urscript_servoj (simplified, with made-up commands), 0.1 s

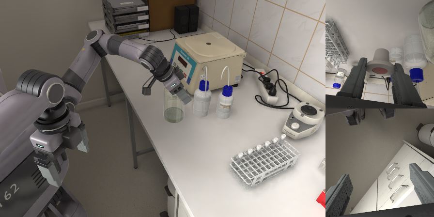R joints 138 1 -87 84 -42 97 -93, 275 47 314, 0 0 -100, 0 100 0, 94. L joints 8 112 9 113 -94 81 -116, 414 497 235, 44 35 -83, -62 78 -1, 42. Torso joints 370. Camera 611 -214 778, -28 72 -64, 93 37 0
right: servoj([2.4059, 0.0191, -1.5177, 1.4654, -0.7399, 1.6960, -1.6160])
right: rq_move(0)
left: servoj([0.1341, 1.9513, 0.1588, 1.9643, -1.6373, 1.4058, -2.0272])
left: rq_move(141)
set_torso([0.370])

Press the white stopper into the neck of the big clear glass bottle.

right: servoj([2.4062, 0.0182, -1.5180, 1.4648, -0.7404, 1.6961, -1.6158])
left: servoj([0.3176, 1.9284, 0.0573, 1.8924, -1.6481, 1.5276, -2.0800])
left: rq_move(168)
